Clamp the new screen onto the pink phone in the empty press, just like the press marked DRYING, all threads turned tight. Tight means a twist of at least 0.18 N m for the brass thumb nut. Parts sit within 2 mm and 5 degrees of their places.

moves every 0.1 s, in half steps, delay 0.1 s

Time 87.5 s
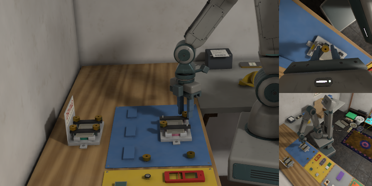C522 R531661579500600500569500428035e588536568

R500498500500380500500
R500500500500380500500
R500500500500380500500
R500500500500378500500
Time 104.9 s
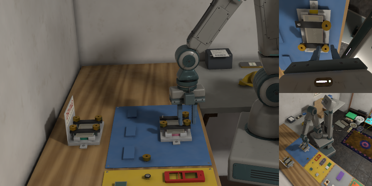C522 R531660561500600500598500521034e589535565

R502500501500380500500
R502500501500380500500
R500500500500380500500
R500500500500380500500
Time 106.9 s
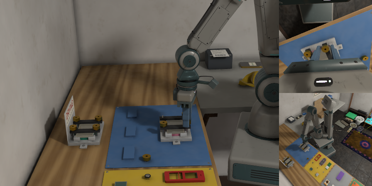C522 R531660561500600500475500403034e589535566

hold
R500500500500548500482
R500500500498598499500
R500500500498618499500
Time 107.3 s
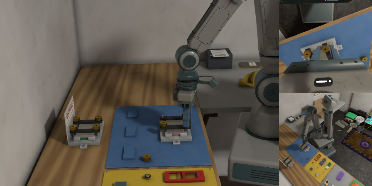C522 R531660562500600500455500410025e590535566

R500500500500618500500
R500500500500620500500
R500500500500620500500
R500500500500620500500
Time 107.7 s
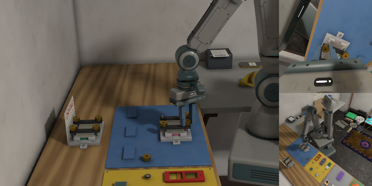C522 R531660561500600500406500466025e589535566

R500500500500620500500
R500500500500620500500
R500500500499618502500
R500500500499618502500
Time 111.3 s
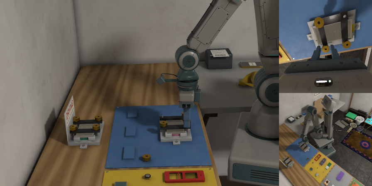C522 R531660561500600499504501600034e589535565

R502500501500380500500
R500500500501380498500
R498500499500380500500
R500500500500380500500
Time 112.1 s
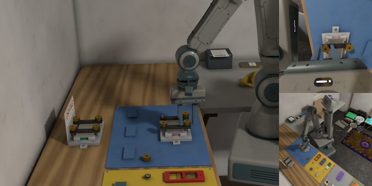C522 R531660561500600500403499476034e589535566

R500500500500380500500
R500500500500378500500
R500500500500386500500
R500500500500428500500
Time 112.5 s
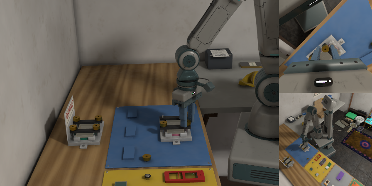C522 R531660561500600499457499410034e589535566

hold
R500500500500496500500
hold
hold
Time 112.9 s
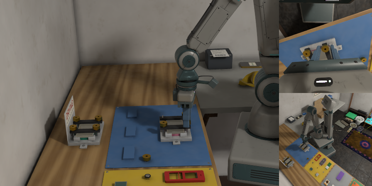C522 R531660561500600499477499403034e589535566

R500500500500548500482
R502500501500598500500
R500500500500618500500
R500500500500618500500
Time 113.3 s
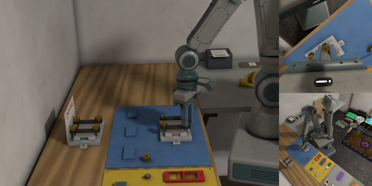C522 R531660562500600499429500430025e589535566

R500500500500620500500
R500500500500620500500
R500500500500620500500
R500500500500620500500
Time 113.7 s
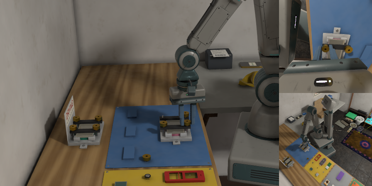C522 R531660562500600500400500509025e589535566

R500500500500620500500
R500500500500618500500
R500500500500618500500
R500500500500620500500
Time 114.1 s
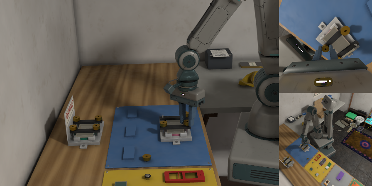C522 R531660562500600500434500575025e589535566

R500500500500620500500
R500500500499620502500
R500500500499620502500
R500500500500620500500
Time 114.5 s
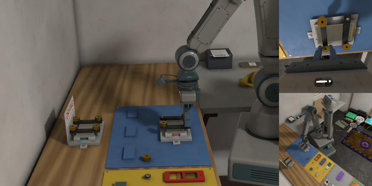C522 R531660562500600500515500599025e589535565

R500500500498620499500
R500500500499618502500
R500500500499618502500
R500500500500620500500
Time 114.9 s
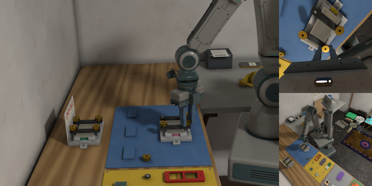C522 R531660562500600500590500544025e589535565

R500500500499620502500
R500500500499620502500
R500500500499620502500
R500500500500620500500
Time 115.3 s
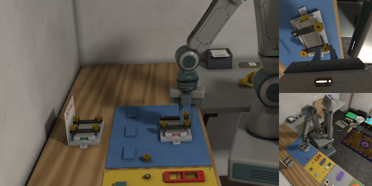C522 R531660562500600500595500469025e589535565

R500500500500620500500
R500500500499612502510
R500500500499576502509
R500500500500528500500
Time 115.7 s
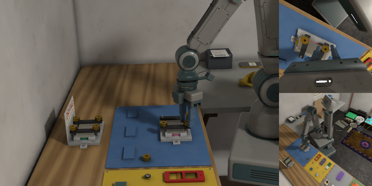C522 R531660562499600500542500409035e589535565

R498500499500464500500
R498500499500410500500
R500500500500384500500
R502500501500380500500
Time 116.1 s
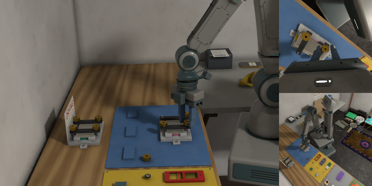C522 R531660561500600500571500430034e589535565

R502500501500380500500
R500500500500380500500
R498500499500380500500
R500500500502380501500
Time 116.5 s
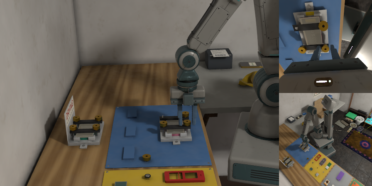C522 R531660561500600499598500521034e589535565

R502500501502380501500
R500500500500380500500
R500500500501378498500
R500500500501378498500
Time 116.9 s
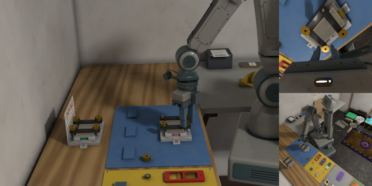C522 R531660561500600499547501588034e589535565

R500500500500380500500
R500500500500380500500
R500500500500380500500
R500498500500380500500
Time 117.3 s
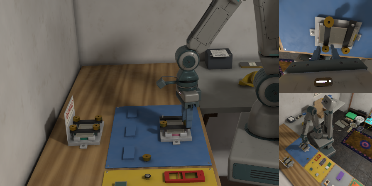C522 R531660561500600500472500596034e589535566

R500500500500380500500
R502500501502380501500
R502500501502380501500
R500500500500380500500
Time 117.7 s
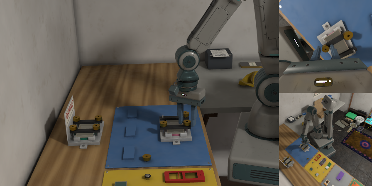C522 R531660562500600500405500530034e589535566

R500500500500378500500
R500500500500378500500
R500500500500380500500
R500500500500380500500
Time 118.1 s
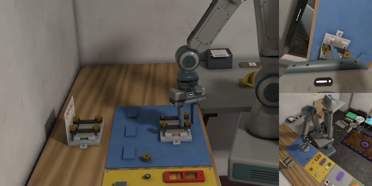C522 R531660561500600499411500455034e589535566

R500500500502380501500
R500498500502388501500
R500500500500428500500
R499500502
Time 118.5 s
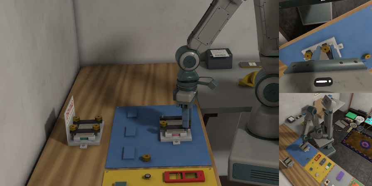C522 R531660561500600500475500403034e589535566

R500500500500496500500
hold
R500500500500508500483
R500500500500548500500
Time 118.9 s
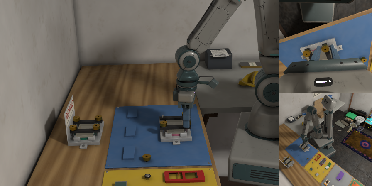C522 R531660561500600500476500403034e589535566

R500500500500592500500
R500500500500616500500
R500500500499620502500
R500500500499620502490
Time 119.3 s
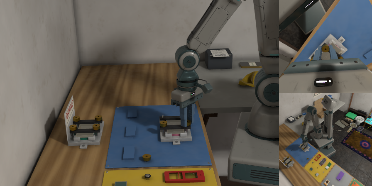C522 R531660562500600500415500447025e589535566

R500500500499620502500
R500500500499620502500
R500500500499618502500
R500500500499618502500
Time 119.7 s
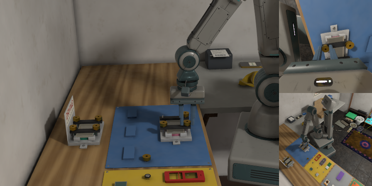C522 R531660562500600500402500520024e589535566

R500500500499620502500
R500500500500620500500
R500500500500620500500
R500500500499620502500
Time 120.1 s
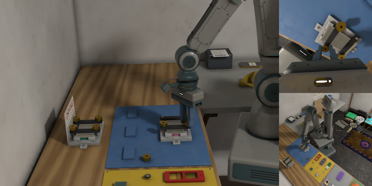C522 R531660562500600500451500587024e589535566

R500500500499620502500
R500500500500618500500
R500500500498618499500
R500500500497620500500
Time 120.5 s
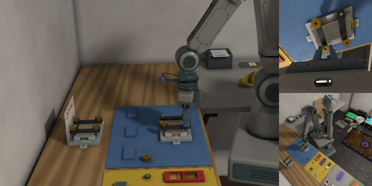C522 R531660562500600500545500589024e589535565

R500500500499620502500
R500500500500620500500
R500500500500620500500
R500500500499620502500
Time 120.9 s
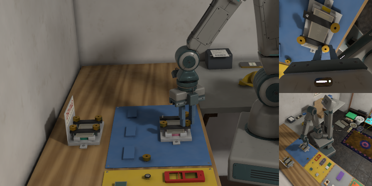C522 R531661562500600500597500523024e589536565

R500500500499618502500
R500500500499618502500
R500500500499620502500
R500500500499620502500
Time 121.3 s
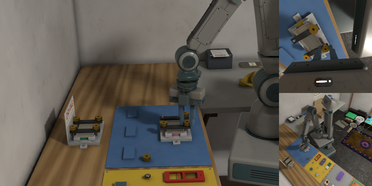C522 R531661562500600500586500450024e589535565

R500500500500612500510
R500500500500576500500
hold
R500500500500464500500
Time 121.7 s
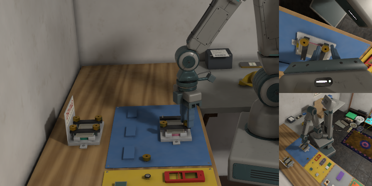C522 R531661562500600500537500407034e589536565

R500500500500410500500
R500500500500384500500
R500500500500380500500
R500500500500380500500
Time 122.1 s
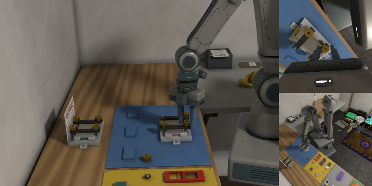C522 R531661562500600500590500457034e589536565

R500500500500380500500
R500500500500380500500
R500500500500380500500
R500500500500380500500
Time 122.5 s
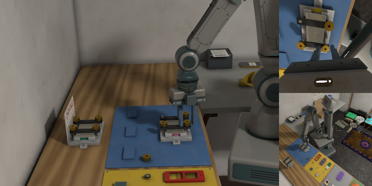C522 R531661561500600500591500541034e589536565

R500500500500378500500
R500500500500378500500
R500500500500380500500
R500498500500380500500
